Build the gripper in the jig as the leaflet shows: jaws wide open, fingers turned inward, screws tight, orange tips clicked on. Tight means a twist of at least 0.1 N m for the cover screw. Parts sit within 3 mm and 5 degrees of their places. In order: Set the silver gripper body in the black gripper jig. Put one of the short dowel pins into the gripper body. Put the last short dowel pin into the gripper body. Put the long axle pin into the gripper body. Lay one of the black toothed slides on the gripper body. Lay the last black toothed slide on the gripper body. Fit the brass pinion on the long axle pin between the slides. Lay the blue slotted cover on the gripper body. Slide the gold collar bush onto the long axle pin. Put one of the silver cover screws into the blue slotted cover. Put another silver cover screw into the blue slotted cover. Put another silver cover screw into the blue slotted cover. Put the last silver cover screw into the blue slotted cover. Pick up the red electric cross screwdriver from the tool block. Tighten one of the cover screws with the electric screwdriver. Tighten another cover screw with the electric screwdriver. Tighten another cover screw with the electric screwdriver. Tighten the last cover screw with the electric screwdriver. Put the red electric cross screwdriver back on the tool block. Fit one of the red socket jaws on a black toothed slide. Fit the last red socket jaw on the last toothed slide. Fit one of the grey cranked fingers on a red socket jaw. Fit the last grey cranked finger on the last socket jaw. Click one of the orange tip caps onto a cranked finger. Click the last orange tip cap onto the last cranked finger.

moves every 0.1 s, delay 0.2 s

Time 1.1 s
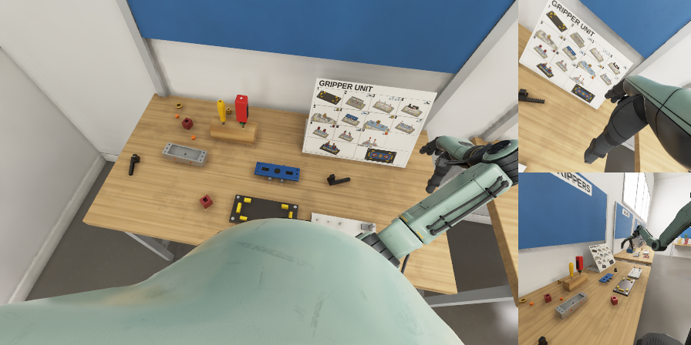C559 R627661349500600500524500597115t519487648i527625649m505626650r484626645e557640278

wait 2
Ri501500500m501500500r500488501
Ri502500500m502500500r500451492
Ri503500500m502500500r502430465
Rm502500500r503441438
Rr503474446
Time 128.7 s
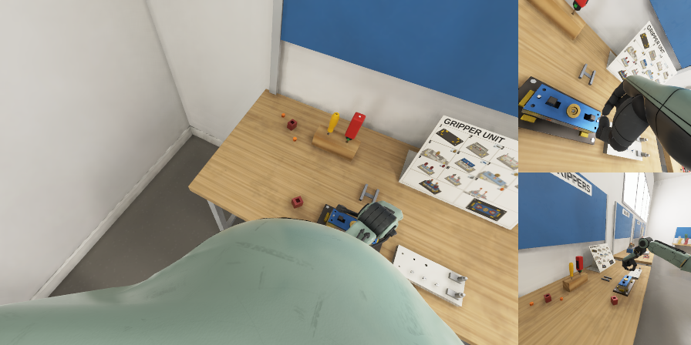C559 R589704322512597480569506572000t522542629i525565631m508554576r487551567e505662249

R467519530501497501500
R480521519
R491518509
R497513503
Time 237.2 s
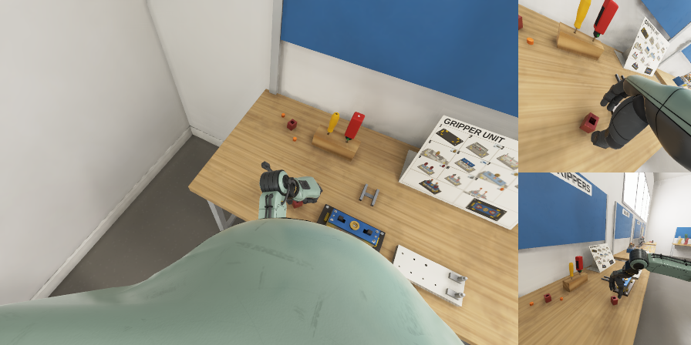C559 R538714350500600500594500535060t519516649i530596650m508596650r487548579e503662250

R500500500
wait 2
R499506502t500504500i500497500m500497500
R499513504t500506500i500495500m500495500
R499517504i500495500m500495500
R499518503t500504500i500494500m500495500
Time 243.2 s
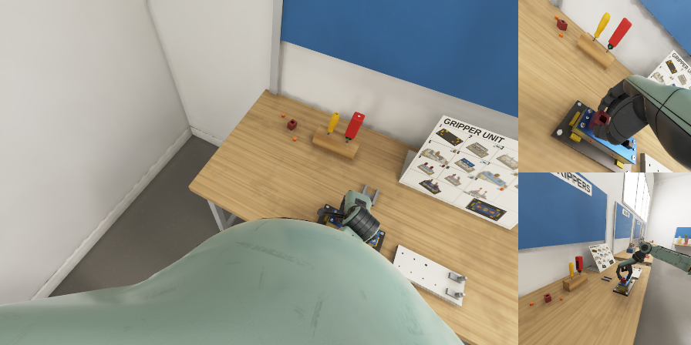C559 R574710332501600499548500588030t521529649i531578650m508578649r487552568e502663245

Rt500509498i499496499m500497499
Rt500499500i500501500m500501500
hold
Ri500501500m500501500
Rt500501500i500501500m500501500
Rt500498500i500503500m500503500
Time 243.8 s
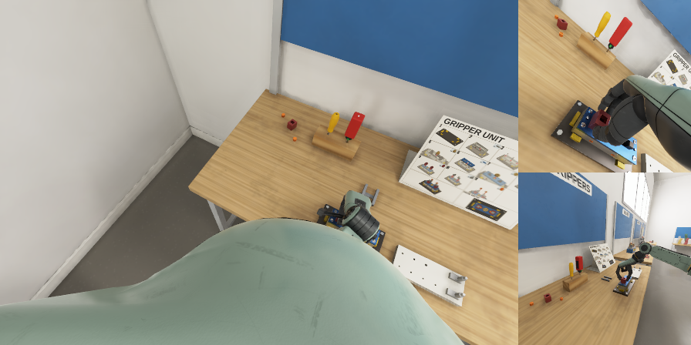C559 R574711332500600499548501588034t520526649i531579650m508579649r487552568e501663245

Rt500495500i500508500m500507500r500498503
Rt500493499i500510500m500509500r500497507
Rt499497500i500507500r500497508
Rt499501500r500499507
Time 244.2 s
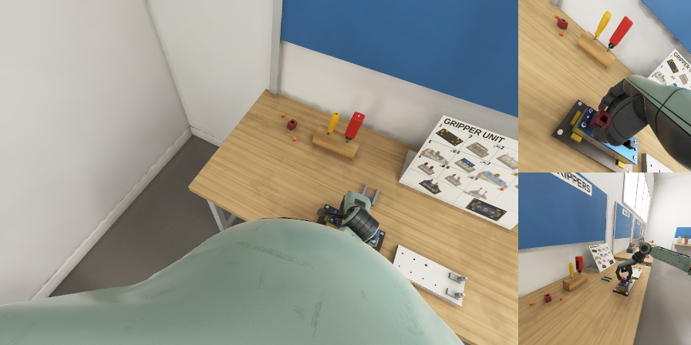C559 R574711332501600499548501588043t520523649i531585650m508584649r487551569e502663245

Rr500499505
R500499500
R500496500m500501501r500500502
R500492500
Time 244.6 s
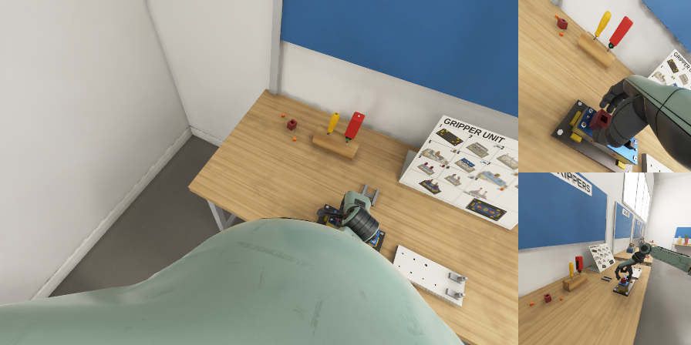C559 R574711332500600499548501588048t519522649i531590650m508589649r487548579e502663245

R499488501
R494487505500499500500
R481490517500495501500
R467494530500492501500
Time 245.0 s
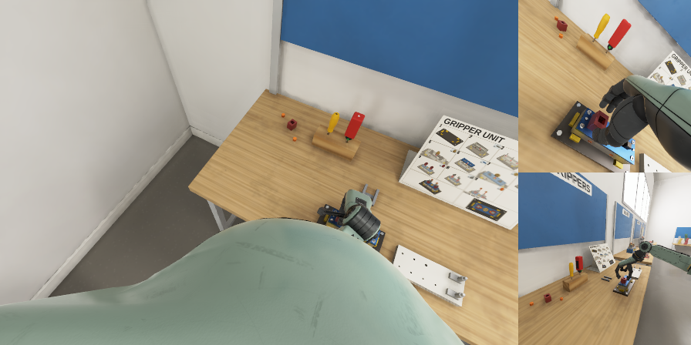C559 R574707332501600499548500588048t519522649i531590650m508590650r487549580e502663245

R457496539500489500500
R451498543500488500500
R449498546500488500500
R448499546500487501500
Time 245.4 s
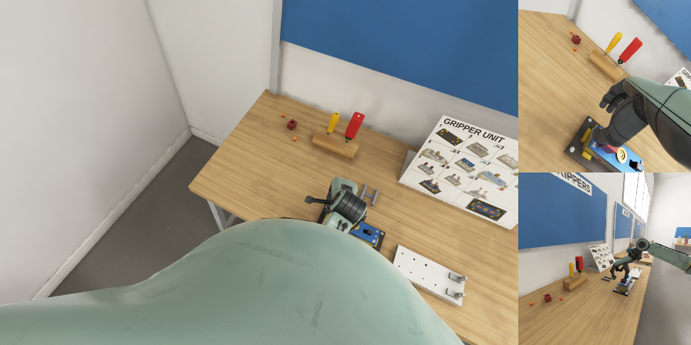C559 R558705346501600499535501594048t519522649i531590650m508590650r487549580e504663248

R448499546501487501500
R449499545501488501500
R449499545501488501500
R450499545501487501500
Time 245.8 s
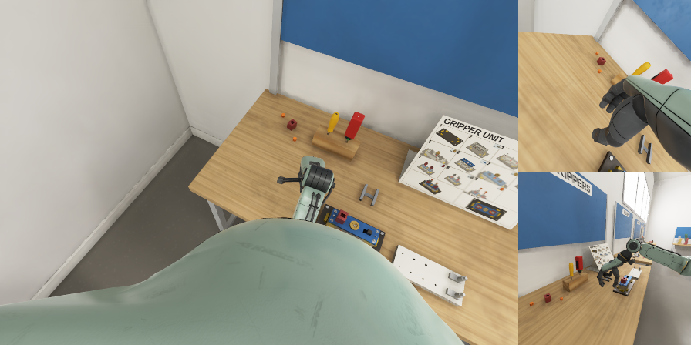C559 R535704366502600498517502599048t519522649i531590650m508590650r487549580e506662259

R454499541501488501500
R461499535501490501500
R471500526501493501500
R480500518501496501500
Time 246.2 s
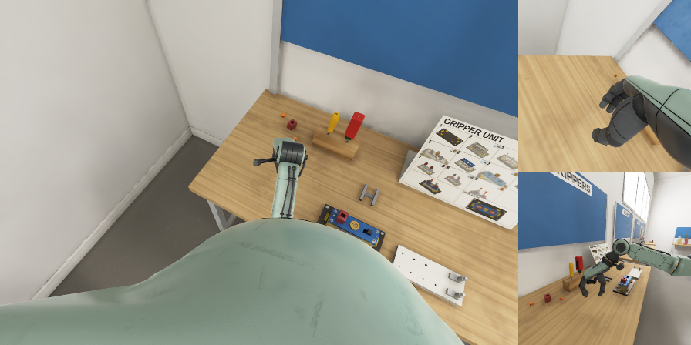C559 R514704385502600498499502600048t519522649i531590650m508590650r487549580e506659273

R490500509501498501500
R498499503
hold
hold
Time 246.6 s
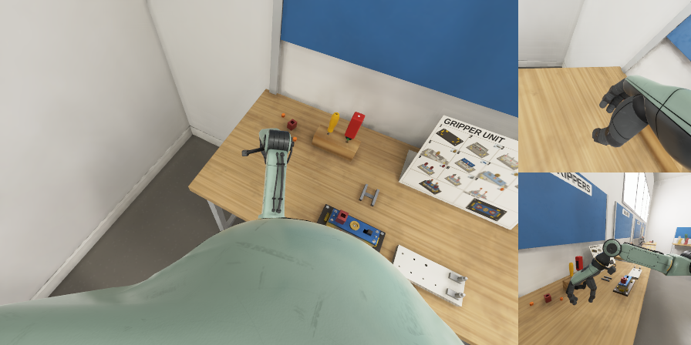C559 R507704392501600499493502600048t519522649i531590650m508590650r487549580e505657278

hold
hold
R500501500
hold
hold
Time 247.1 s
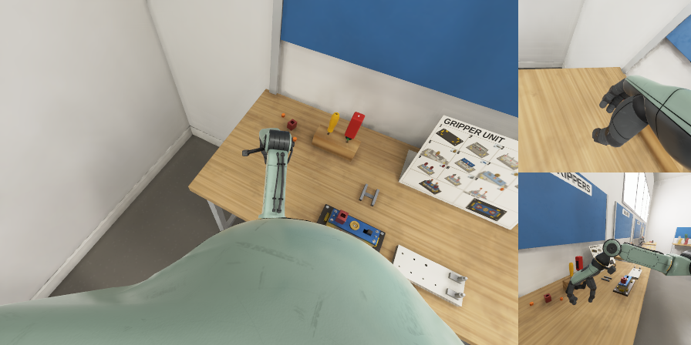C559 R507704392501600499493501600048t519522649i531590650m508590650r487549580e505657278

hold
B503500501
B514500504
B528500509
B539501514
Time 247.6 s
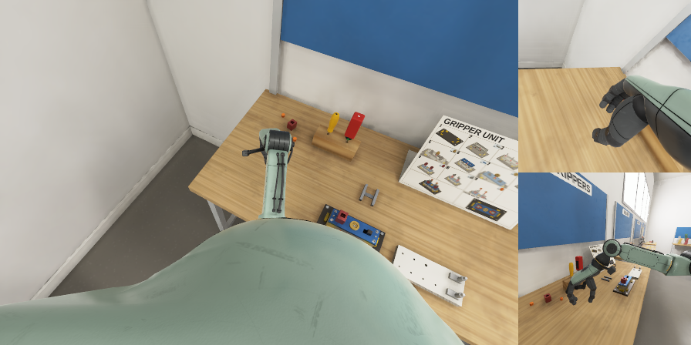C559 R507704392501600499493501600048t519522649i531590650m508590650r487549580e506657280

B546501517
B548501515
B543501513
B534501511
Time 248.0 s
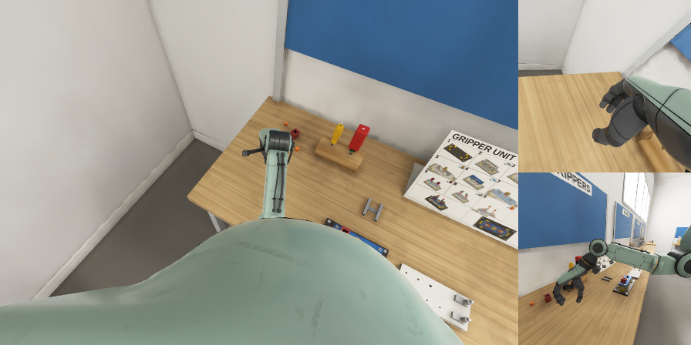C560 R507704392501600499493501600048t519522649i531590650m508590650r487549580e505657279

R500498497 B522501506
B510500500
B511500491
B522500481
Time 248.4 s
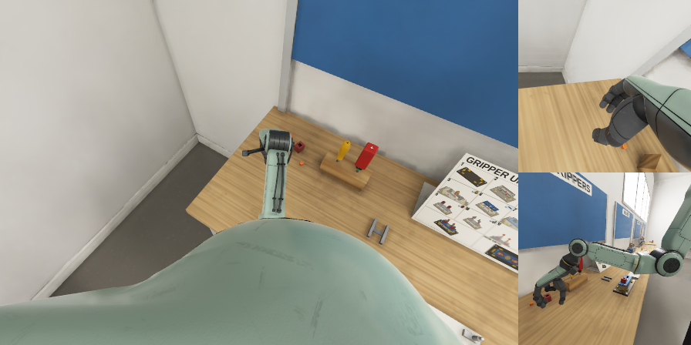C560 R507704391501600499493501600048t519522649i531590650m508590650r487549580e505657277

B535499473
B544499467
R503504505 B548499466
B546499467
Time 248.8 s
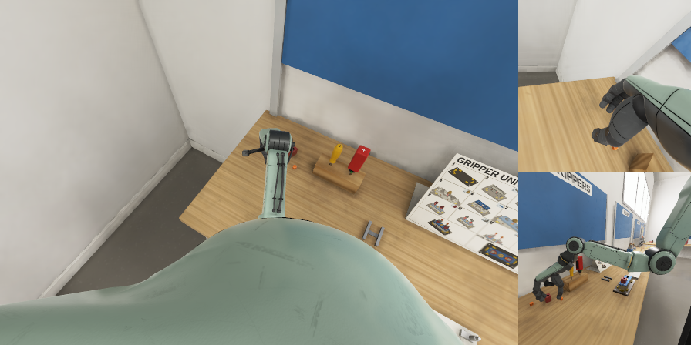C559 R507703393501600500493500600048t519522649i531590650m508590650r487549580e507657282

R500498497 B539499471
B528500479
B514500490
R498499498
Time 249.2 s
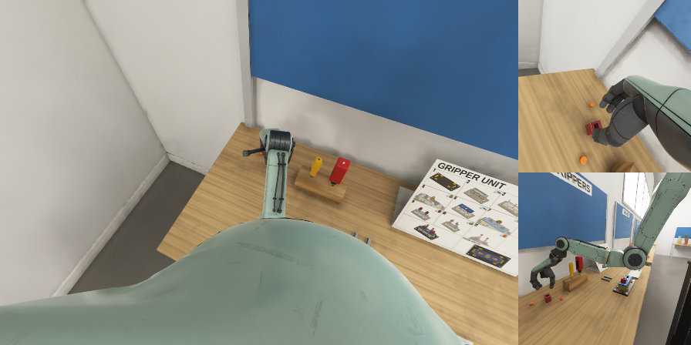C560 R507704392501600499493501600048t519522649i531590650m508590650r487549580e505657277

hold
hold
R500499500
hold
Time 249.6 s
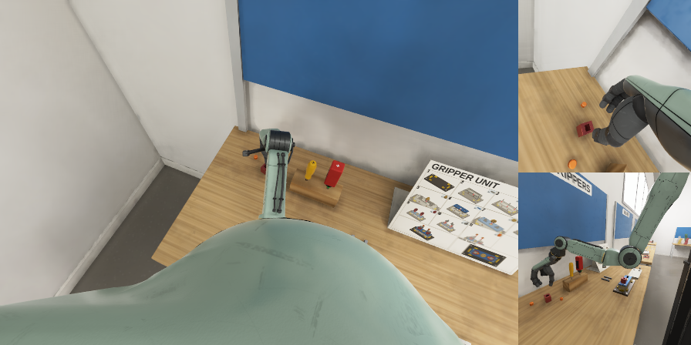C559 R507704392501600499493501600048t519522649i531590650m508590650r487549580e506657278

hold
hold
hold
R500502499500507500500t500498500i500502500m500502500
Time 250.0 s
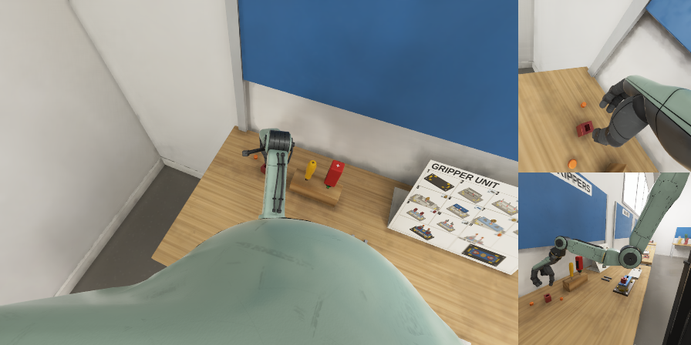C559 R507704392501600499493501600048t519522649i531590650m508590650r487549580e505657277

R501507499500516500500t500495500i500506500m500505500
R502510498500522500500t500494500m500505500
R502512497501526500500t500496500
R501512497501528500500
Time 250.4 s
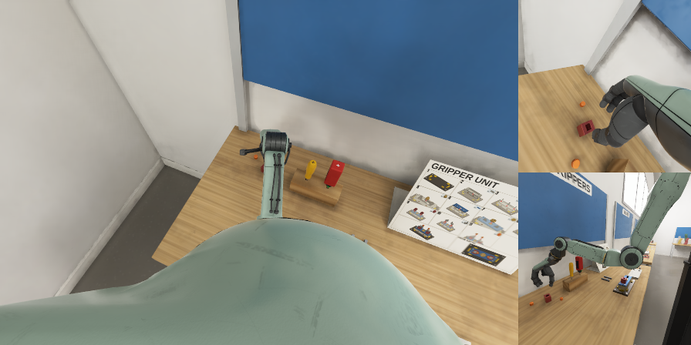C559 R507706391500600499510501600055t519519649i531593650m508593650r487549580e503658276

R501512497501529500500
R502511498501525499500
R502509498500519499500
R501507499500513500500
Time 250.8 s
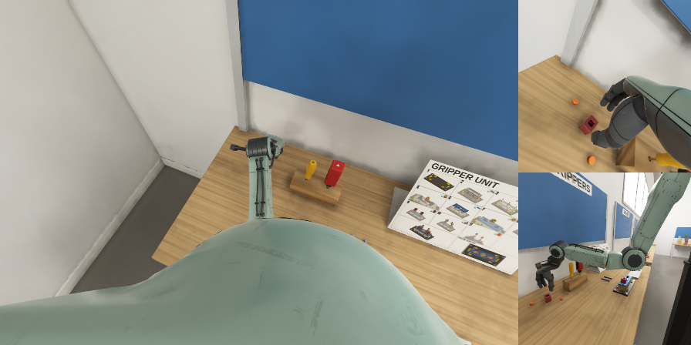C559 R508711390499600500550500587060t519517649i531595650m508595650r487549580e501658276

R500505499500508500500
R500503499500504499500
hold
R500501500499500500500
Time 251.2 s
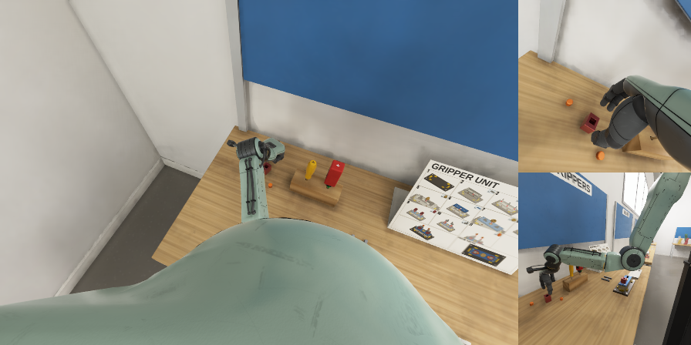C559 R508714390500600500565500576060t519517649i531595650m508595650r487549580e499657278

hold
R500500500500500500500
hold
hold
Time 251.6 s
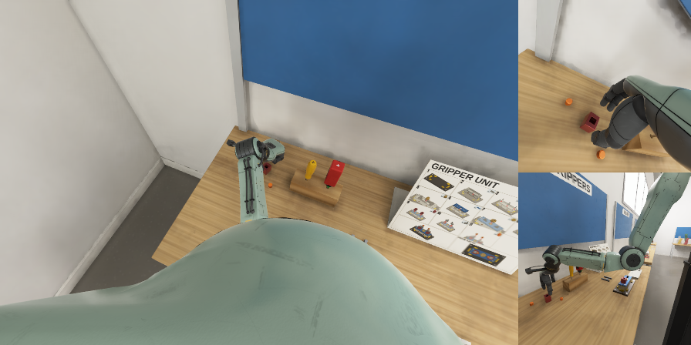C559 R508715390500600500565500576060t519517649i531595650m508595650r487549580e499657278

R499506502t500504500i500497500m500497500
R497513503500501500500t500506500i500495500m500494500
R497517503t500506500i500495500
R497518502t500505500i500495500m500494500
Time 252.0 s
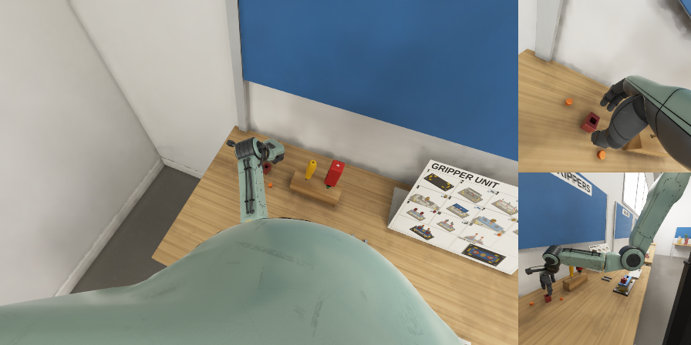C559 R508716390500600500565500576056t519519649i531594650m508594650r487549580e499657279

R498516501t500504500i500495500m500494500
R499513500t500504500i500495500m501494500
R500509500t500504500i500495500m501494500
R500505500t500504500i500495500m500494500
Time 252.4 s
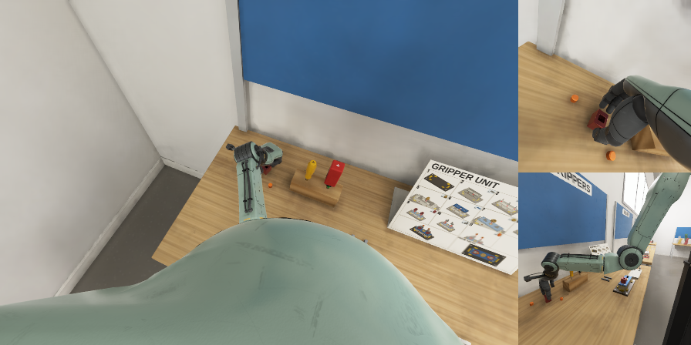C559 R507724391500600500566500575043t519525649i531587650m508586650r487549580e499656280

R500502500t500504500i500495500m500494500
Rt500505500i500495500m500498499
Rt500500499i500494500
Rt500508498i499496499m500494498r500500499
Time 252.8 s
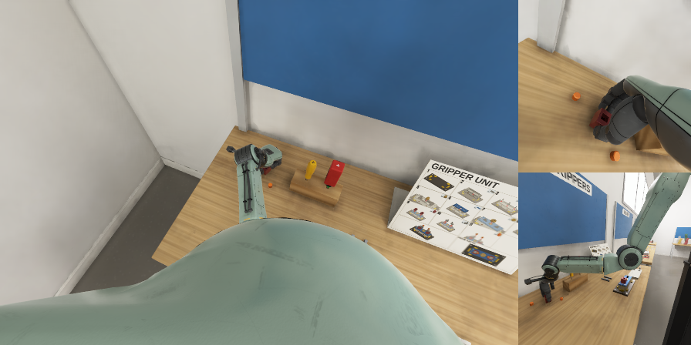C559 R507726391500600500566500575034t520528649i531581650m508580651r487549580e499656280

Rt501517496i499493498m499490497r500500496
Rt502525494i498491497m499488496
Ri499491497r500500496
Rt502524494i499490497m499488496r500500497
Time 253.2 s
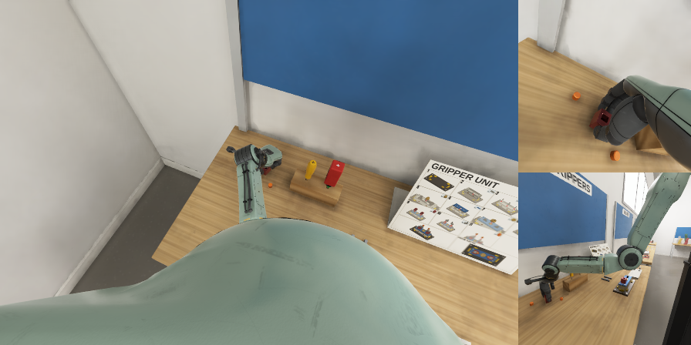C559 R507726391500600500566500575031t519529648i531579650m508578650r487549577e499656280

R500499500r500500497
R500495500r500500497
R500489500r500501497
R501478500
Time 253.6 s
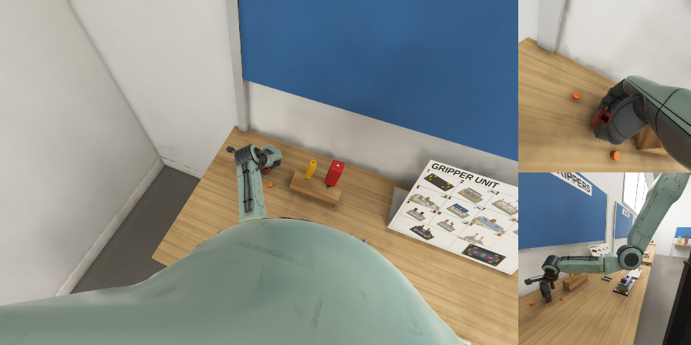C559 R507726391500600500566500575030t519529649i531579650m508578650r487549573e499656280

R502466498r500501497
R506453495
R510444491500499500500
R516441486500498500500r500502498
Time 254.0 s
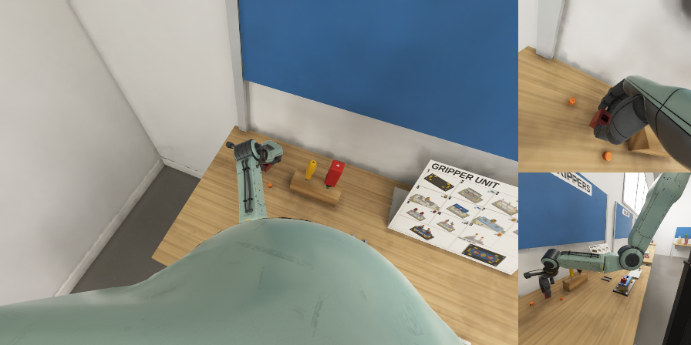C559 R508711390500600500566499575030t519529649i531579650m508578650r487550569e499657278

R521442480499498500500
R526446474499497500500
R530450470499497500500
R533457464499497500500
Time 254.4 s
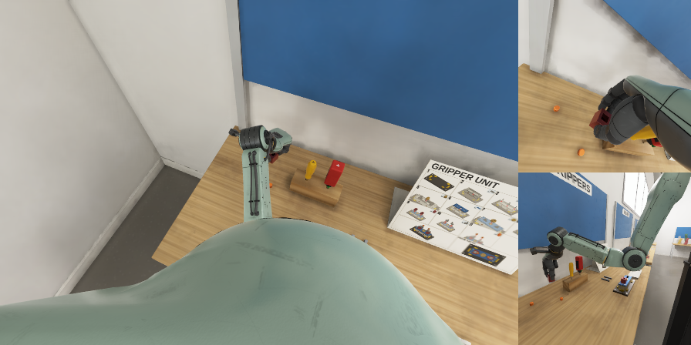C559 R517685381500600501563499578030t519529649i531579650m508578650r487552567e502659274

R535462459499496500500
R536469454499496500500
R537474452499496500500
R536480449498496500500
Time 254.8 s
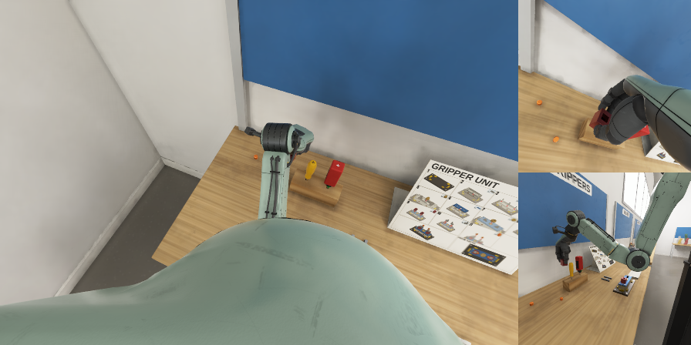C559 R531668364500600501558499581030t519529649i531579650m508578650r487552567e506660266

R535486447498496499500
R531491449499497499500
R528495452499497500500
R525498455499497500500
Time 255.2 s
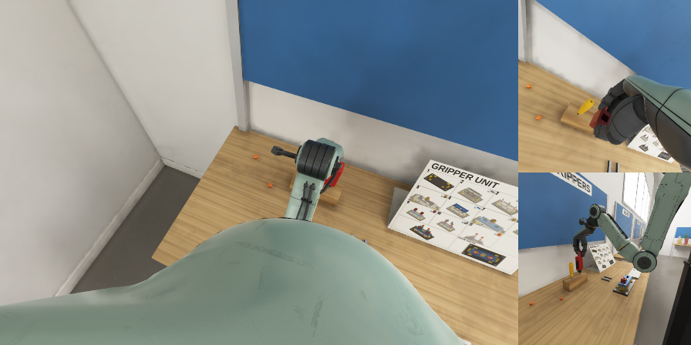C559 R545662344500600501554499584030t519529649i531579650m507578650r487552567e506662255

R522501457499497500500
R521502459499497499500
R520504460499498499500
R518506461499498500500
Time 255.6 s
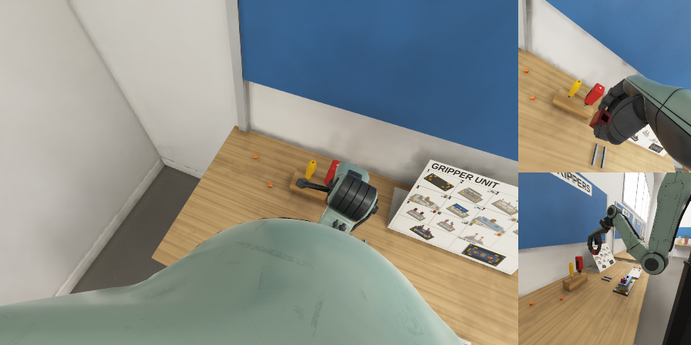C559 R555661324500600501549499587030t519529649i531579650m507578650r487552567e503663246

R517508461499498500500
R517509462499498500500
R516512462499498500500
R515514461499498499500
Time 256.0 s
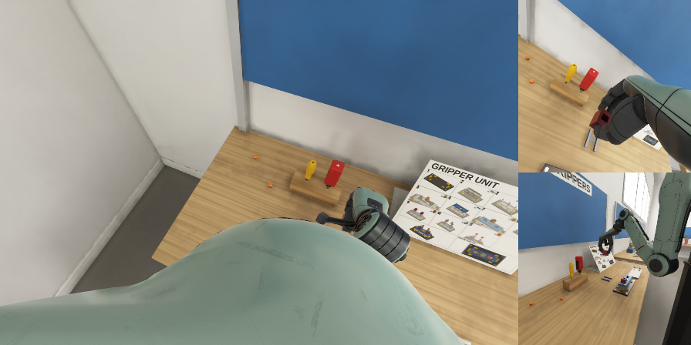C559 R563664307500600501546499589030t519529649i531579650m507578650r487552567e497662242

R515516461499498499500
R514518461499498500500
R514521461498498500500
R514528460498498500500
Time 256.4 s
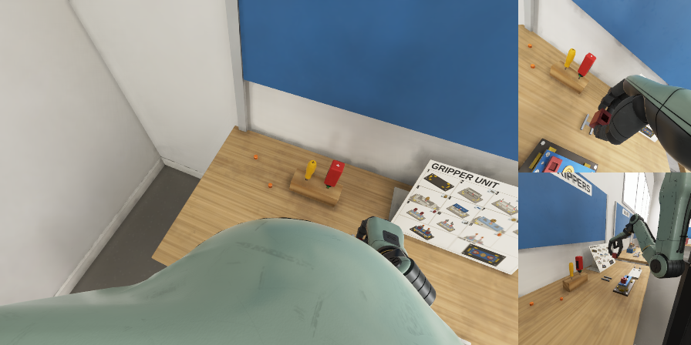C559 R570671290500600502543499590030t519529649i531579650m507578650r487552567e491662243

R514537458499498500500
R512544461499498500500
R509548469
R506543480498499500500
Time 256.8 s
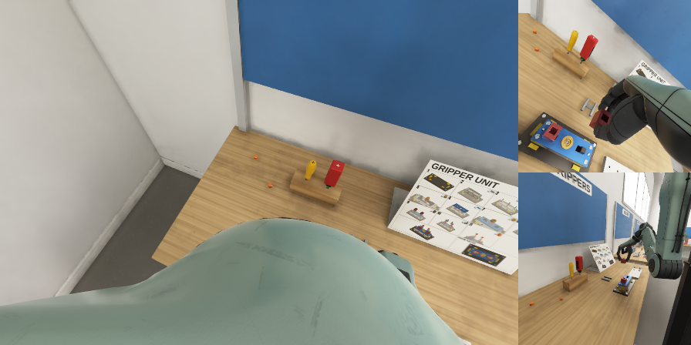C559 R576685271500600502540498592030t519529649i531579650m507578650r487552567e489662247

R503535490
R501525497
R500516499
R500508500t501524493m500489496
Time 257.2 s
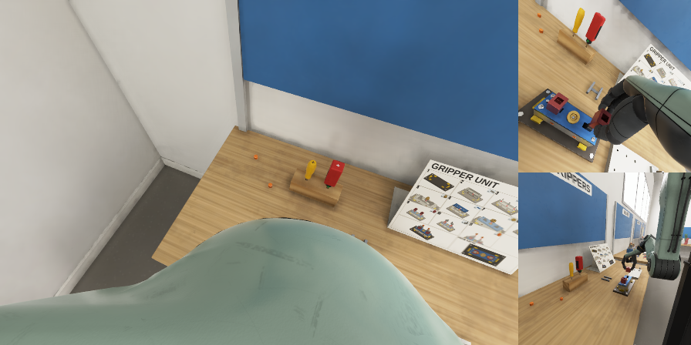C559 R578703264500600501539500592030t519529649i531579650m507578650r487552567e488661248

hold
R500500500
hold
hold
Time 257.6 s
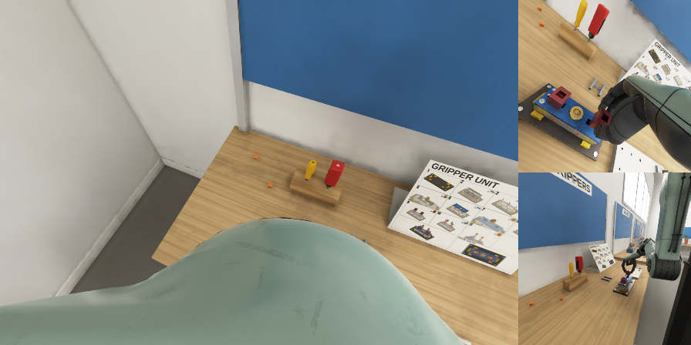C559 R578705264500600500539500592030t519530648i531579650m508579650r487552567e487661248

R500502501500499499500
R500504501499499498500
R500505500
R500506500
R500507500
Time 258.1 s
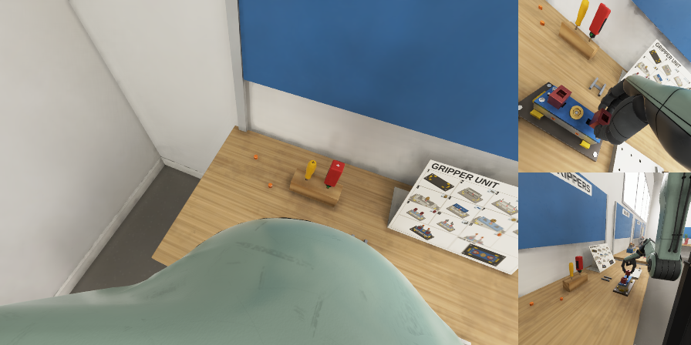C559 R578706264502600499538500593030t519530648i531579650m508579650r487552567e486661248

R500506500
R499506500
R499506500500499499500
R500505500
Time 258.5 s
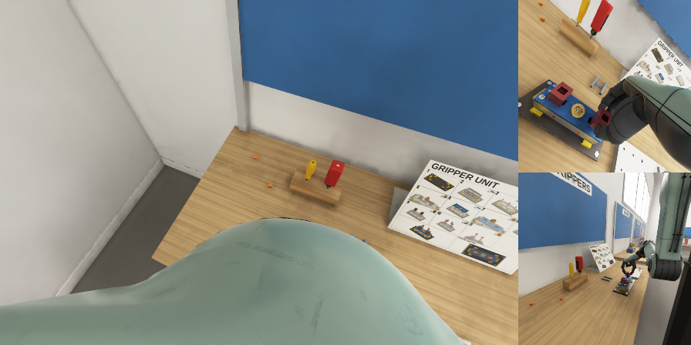C559 R578709264502600499538500593030t519530648i531579650m508579650r487552567e486661248

R500503500500500500500
hold
hold
Rt501518496i499492498m500491497
